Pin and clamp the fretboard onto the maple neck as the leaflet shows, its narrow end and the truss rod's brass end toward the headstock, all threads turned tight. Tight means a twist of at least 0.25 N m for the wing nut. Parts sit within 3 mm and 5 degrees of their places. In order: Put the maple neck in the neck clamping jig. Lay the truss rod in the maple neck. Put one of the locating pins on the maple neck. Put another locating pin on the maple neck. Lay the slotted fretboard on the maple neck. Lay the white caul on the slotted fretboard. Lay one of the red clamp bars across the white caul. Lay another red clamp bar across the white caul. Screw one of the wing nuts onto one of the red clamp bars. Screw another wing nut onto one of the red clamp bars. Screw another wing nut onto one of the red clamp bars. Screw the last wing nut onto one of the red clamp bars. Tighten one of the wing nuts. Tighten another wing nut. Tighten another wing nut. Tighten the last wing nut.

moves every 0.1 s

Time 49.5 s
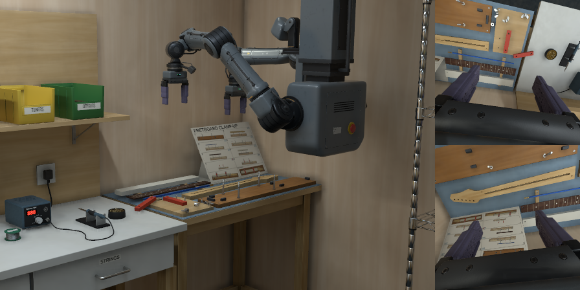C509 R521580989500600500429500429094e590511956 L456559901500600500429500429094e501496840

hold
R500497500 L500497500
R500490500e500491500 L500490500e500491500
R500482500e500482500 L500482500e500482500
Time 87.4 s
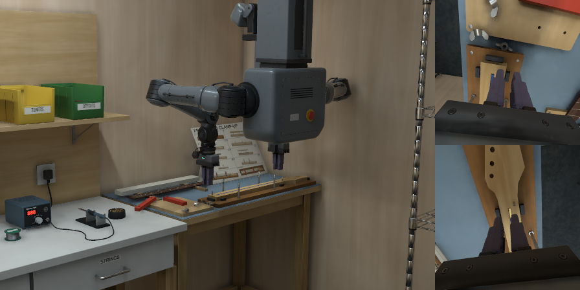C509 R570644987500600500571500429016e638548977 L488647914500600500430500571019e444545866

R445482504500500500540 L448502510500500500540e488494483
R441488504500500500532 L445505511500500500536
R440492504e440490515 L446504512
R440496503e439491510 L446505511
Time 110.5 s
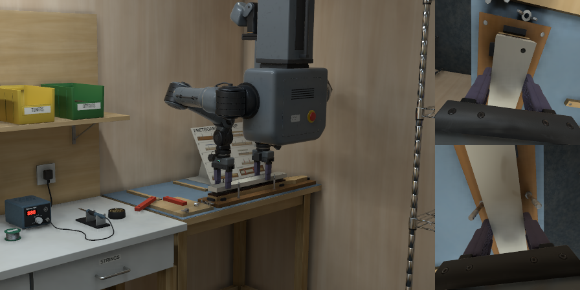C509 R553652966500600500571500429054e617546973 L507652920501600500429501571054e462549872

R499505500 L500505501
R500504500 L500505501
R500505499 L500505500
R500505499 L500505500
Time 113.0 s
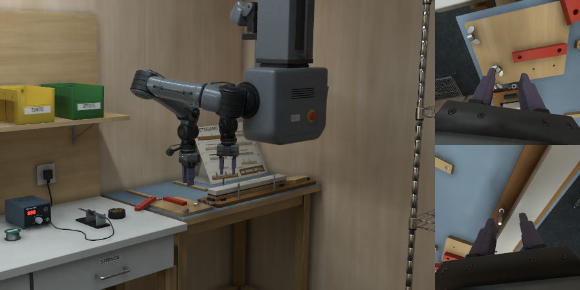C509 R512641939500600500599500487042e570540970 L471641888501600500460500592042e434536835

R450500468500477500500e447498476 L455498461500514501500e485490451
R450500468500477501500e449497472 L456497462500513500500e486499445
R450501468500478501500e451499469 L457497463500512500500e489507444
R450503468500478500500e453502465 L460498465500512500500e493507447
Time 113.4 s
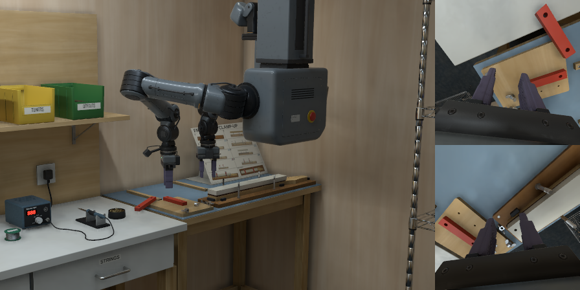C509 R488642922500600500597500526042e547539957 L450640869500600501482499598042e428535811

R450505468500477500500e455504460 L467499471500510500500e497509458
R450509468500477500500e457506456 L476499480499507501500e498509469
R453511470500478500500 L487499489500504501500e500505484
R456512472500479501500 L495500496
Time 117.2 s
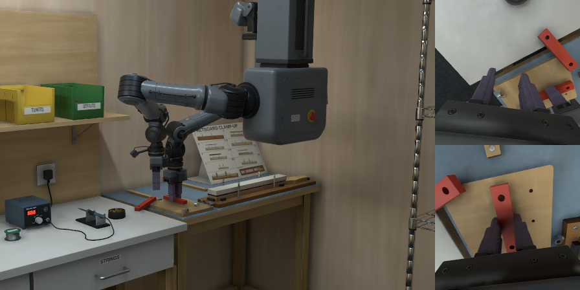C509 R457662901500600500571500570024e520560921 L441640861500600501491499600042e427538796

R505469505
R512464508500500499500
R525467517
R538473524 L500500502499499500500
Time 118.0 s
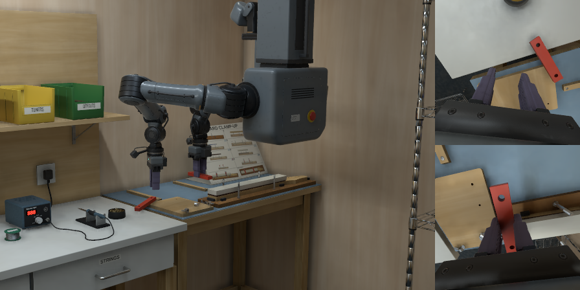C509 R485639920500600500571500570024e541543952 L438642871498600498466501594042e427539805

R547495531e544491533 L486510544498465503500
R548498531e545494529 L486511547498463504500
R548499530e549495527 L487510545498466504500
R547500531e550496523 L489509539498470503500
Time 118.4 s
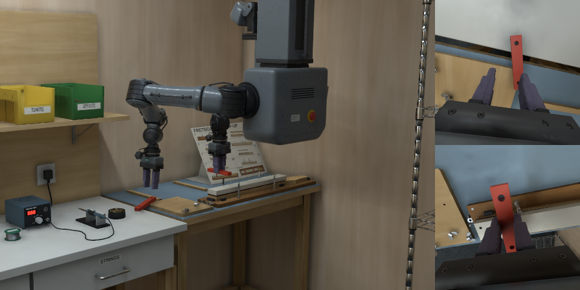C509 R506638934500600500571500570024e561540966 L431647890495600493423501564042e430544828

R547501530e551497519 L492507528499477502500
R547499531500499500500e553497515 L495504519499485502500
R548501530e555499512 L497502509499493501500
R547501530e556500508
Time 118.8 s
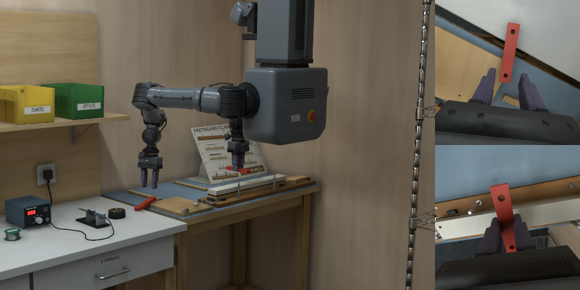C509 R524638946500600500571500571024e585539974 L429648897496599490412501547042e434547838

R546503530e556501504
R547504530e555503500
R543503529e552504497
R539503525e545504494
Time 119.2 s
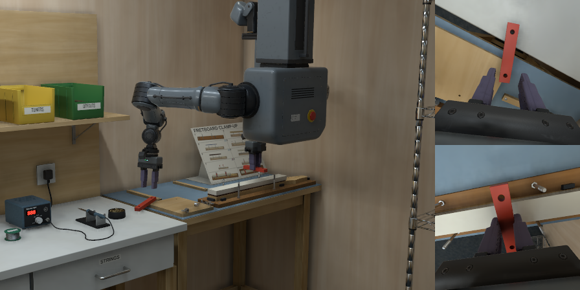C509 R544640960500600500571500571024e609540974 L429648897495599491412500547042e434547838

R529503518e532503494
R519502512 L500500500
R508500507500500500500
hold
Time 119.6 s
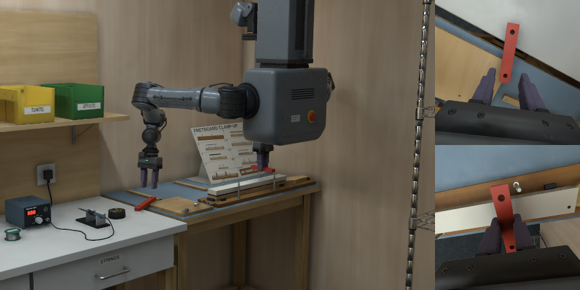C509 R553641966500600500571500571024e620541972 L429648897495599490412500548042e434547838

hold
hold
hold
L500508499
L499517497500499500500
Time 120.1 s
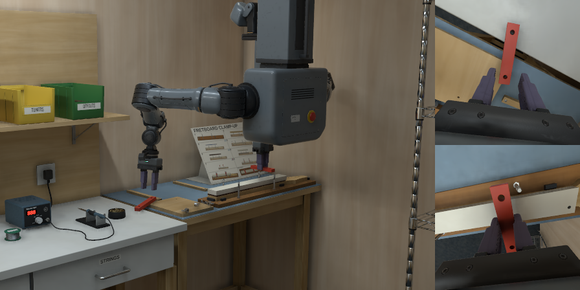C509 R553641966500600500571500571024e620541972 L429650897495599490412500548042e434548838

L499525496
L498528496501499500500
L499524497501499500500
L499517497
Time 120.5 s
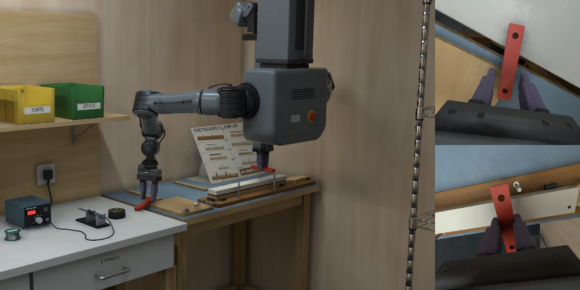C509 R553641966500600500571500571024e620541972 L429662895496599491411500546042e434555838

L499509499
hold
L500500500
L500500500500500500460
L500500500500500500460
L500500500500500500460
hold
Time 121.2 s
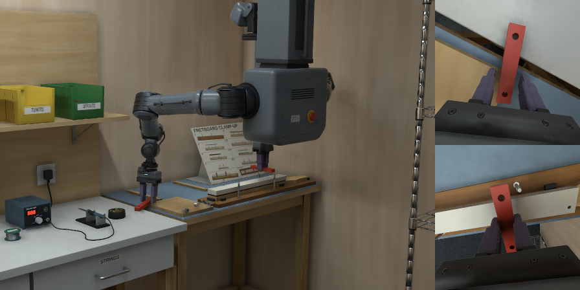C509 R553641966500600500571500571024e620541972 L429663895496600491411500546042e435556839

hold
L500500500500500500466
hold
hold
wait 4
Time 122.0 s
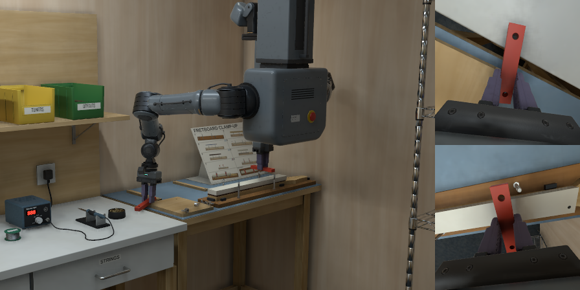C509 R553641966500600500571500571024e620541972 L429663895496600491411500546025e435556838

L500491500
L501480500e497486499
L506471502500504501500e497480499
L514468504499510501500e499478501
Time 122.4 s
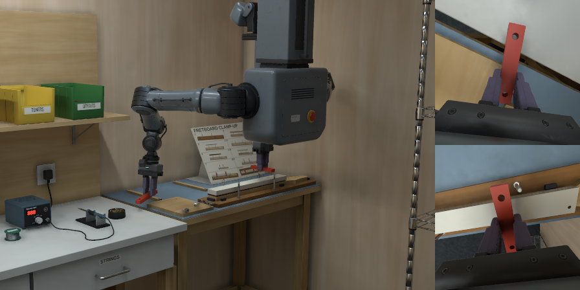C509 R553641966500600500571500571024e620541972 L431654896494599491413499550025e434551837

L530476508499519502500
L545487512499528503500
R501499500 L552493514499532503500
L551494514499533503500
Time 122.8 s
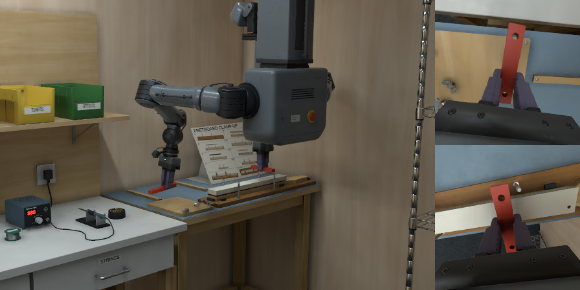C509 R553641966500600500571500571024e620541972 L450648901487599494442497581025e437545843

L551493514500533503500e517488526
L552493515500533503500
L552494514499532504500
L552493514499532503500
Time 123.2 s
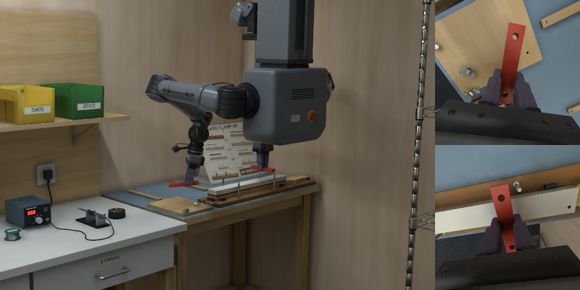C509 R553641966500600500571500571024e619541972 L473645908480598502489496599025e445541856

L552493514499532503500
L552493515500532503500
L553493515500533503500e533491527
L551493515500532504500e534490525
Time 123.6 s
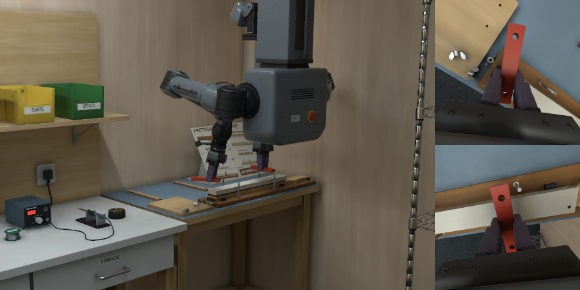C509 R553641966500600500571500571024e620541972 L493642914479597510533497594025e458538869

L548494513500530503500e534492522
L543495511500526502500e529494517
L531496509500519502500e522496512
L521497506500512501500e515500508
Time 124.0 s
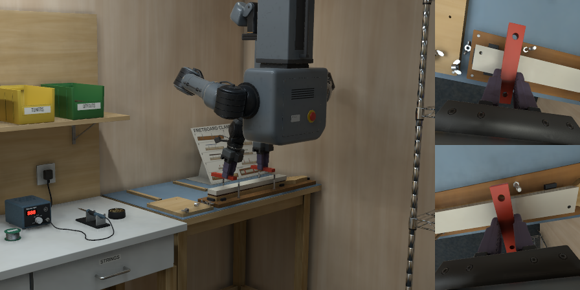C509 R553641966500600500571500571024e620541972 L512640919480596518567500574024e471535877

L510498503500506500500e506500503
L503500501500502500500
L500500500
hold
R501500501 L501499501
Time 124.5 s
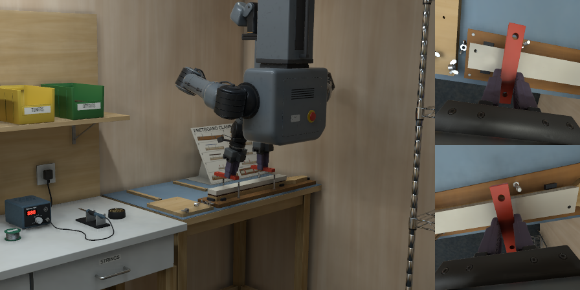C509 R553641966500600500571500571024e620541972 L514640920481596519571500570024e473535878

R508501507 L507501507
R514503513 L513503513499500499500
R513507512501500501500 L513507512
R508510507 L508510509
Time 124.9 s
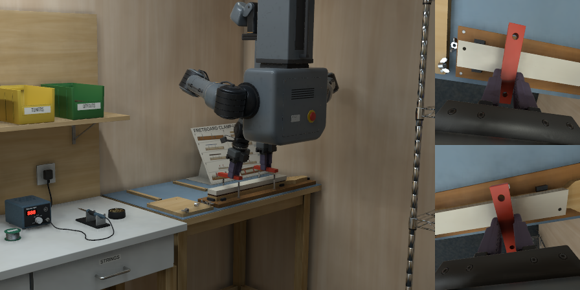C509 R558642970499600500571501571024e625543971 L519642924482597518571501570024e477537880

R504507503 L504507504500500500500
hold
hold
L500500500
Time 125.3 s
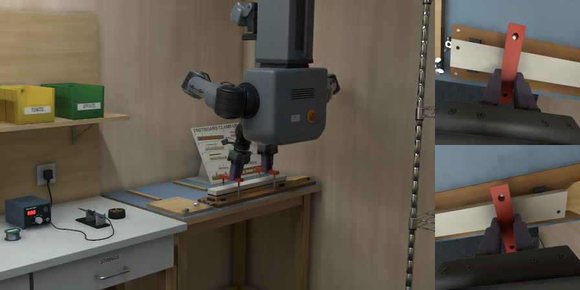C509 R559644971499600500571500571024e625544971 L520644925482597518571500570024e479539881

hold
hold
R500501501 L500501500
R500503501 L500503500
R500504500 L500504501
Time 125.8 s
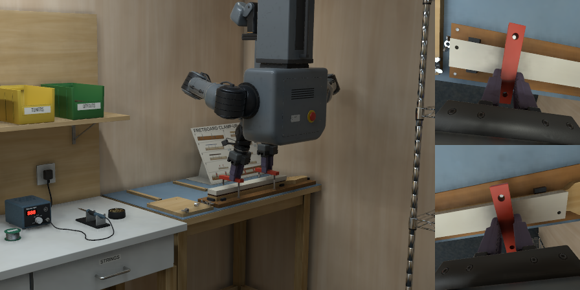C509 R559645971499600500571500571024e625544971 L520644925482597518571500570024e479539881

R500505500 L499505501
R500505500 L499505500
R500505500 L500505499
R500505501 L501505500
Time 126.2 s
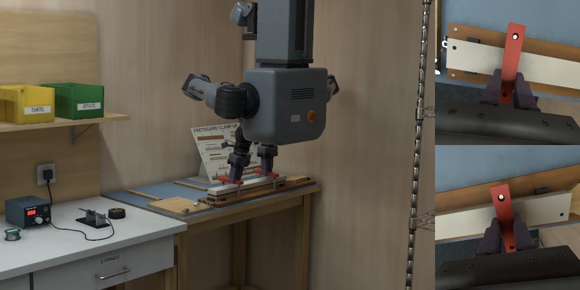C509 R558648971499600500571500571024e624545971 L520647925482597518571501570024e479541881

R500505500 L501505500e499506500
R500505500 L500504500e496509499
R500505500 L500504500e496511499
R500504500 L500505501e499509500
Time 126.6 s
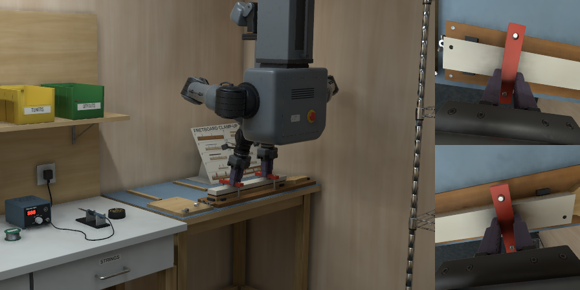C509 R558650971499600500571500571024e624545971 L520649925482597518571501570024e478544881

R500505500 L500506500e499508500
Re500506500 L500504500e498504499
R500501501
hold
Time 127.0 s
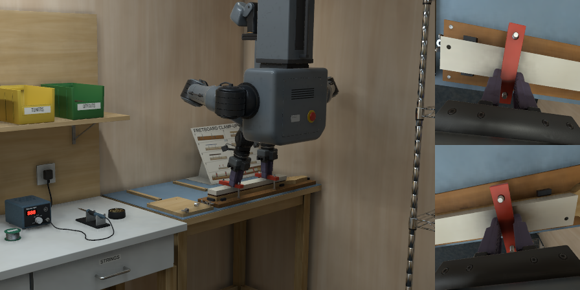C509 R558651971499600500571500571024e624547971 L520651925482597518571500570024e478547881

R500500500 L500500500
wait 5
R500500500500500500512 L500500500500500500511
hold
hold
hold
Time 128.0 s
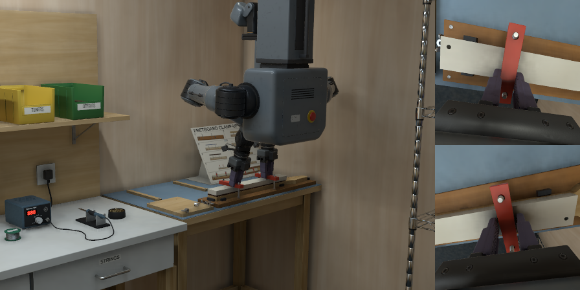C509 R558651971499600500571500571034e624547971 L520651925482597518571500570024e478547881

hold
hold
R500498500 L500497500
R500493500 L500489500
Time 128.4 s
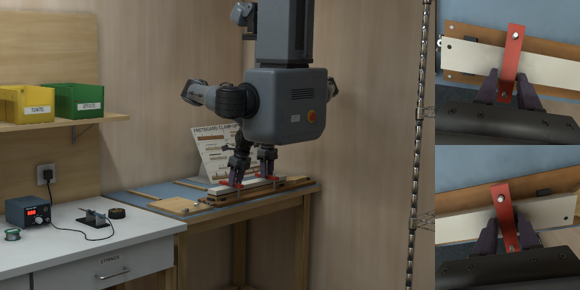C509 R558651971499600500571500571036e624547971 L520650925482597518571500570035e478546881

R500487500 L498480499500497499500
R500481500 L493473493500489497500
R500479500 L487473485501478495512e480482489
R499483500 L480485476502465492500e475481485
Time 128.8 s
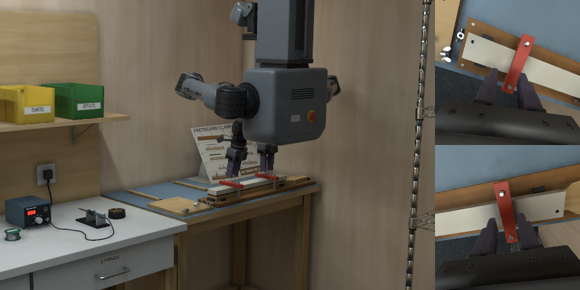C509 R558642971499600501571500571036e626545970 L516639920483597515551495586035e472540878

R499488500 L475498470501455489500e467493480
R500495500 L474506468501450489500e466498478
L475511468500450490500e468502477
L475515469499450492500
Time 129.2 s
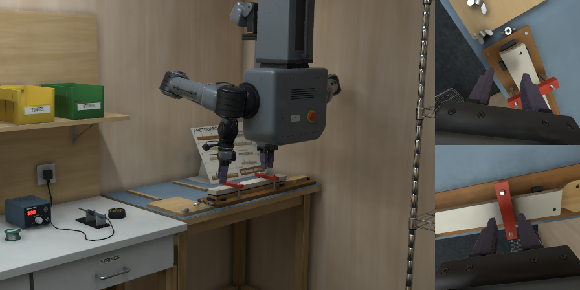C509 R558640971499600500571500571036e627544970 L504642906491599507478491597047e458538868

L476518470498450493500
L478519472498453493500
L481517476498459494500e474519473
L486513482499469495500e482513478
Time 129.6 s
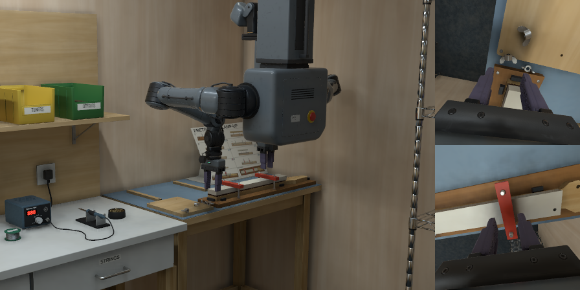C509 R558640971499600500571500571036e627544970 L495650895498600501421498562047e445548856

L491508489499480497500
R500500500 L496503495499491499500
L499501499
hold
L500500500
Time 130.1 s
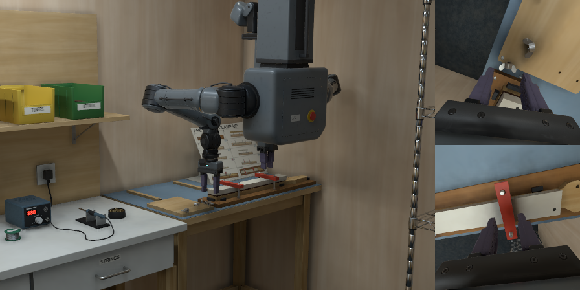C509 R558640971499600500571500571036e627544970 L494651892500600500414500551047e442550852

hold
L500500500500500500497
L500505500
L500513501
L500520501
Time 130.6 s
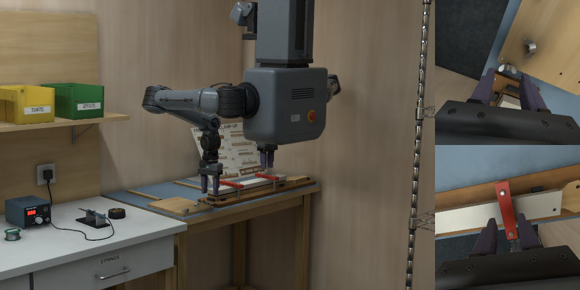C509 R558640971499600500571500571036e627544970 L494654893500600500414500551044e442552852

L499523500
L499521500
L500516500
L500509500
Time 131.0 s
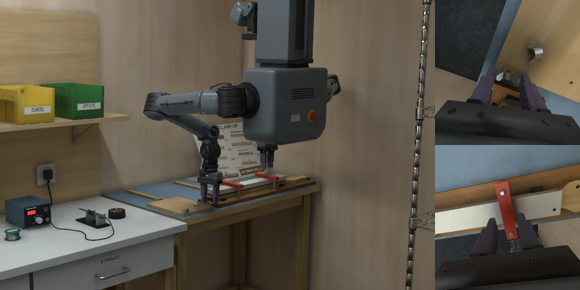C509 R558640971499600500571500571036e627544970 L494663893500600500414500551044e443558853

hold
hold
L500499500500501500460
L500500500500501500460
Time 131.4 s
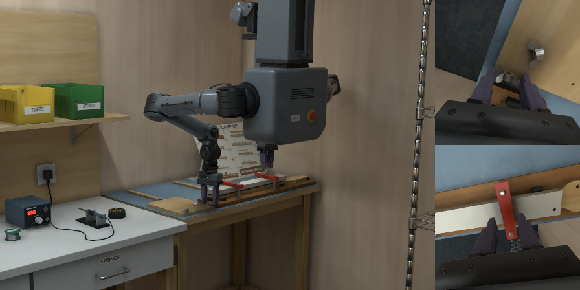C509 R558640971499600500571500571036e627544970 L493663893500600500415500552044e443558853

L500500500500500500460
hold
L500500500500500500490
L500500500500500500490
L500500500500500500490
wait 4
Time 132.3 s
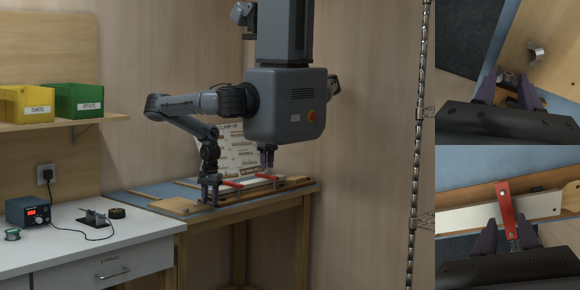C509 R558640971499600500571500571036e627544970 L493664893500600500415500552038e443559853

R495496495498500501478 L500492500
R488492488497500503500 L500483501501500499500
R476493478494500506500 L499474504504501497500e491482490
R466496468491500509500 L500469508509503493500
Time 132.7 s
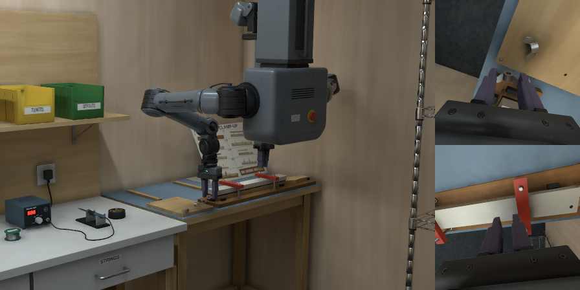C509 R551638964493600493570510570014e625543971 L494655894503600504415500553038e441554850

R460496462490500511500 L501471517518507484500
R458496459489500511500e486502505 L503474524527511476500
R458496458488500511500e484501505 L502476525530511475500
R458495459488500512500 L501478523528509478500
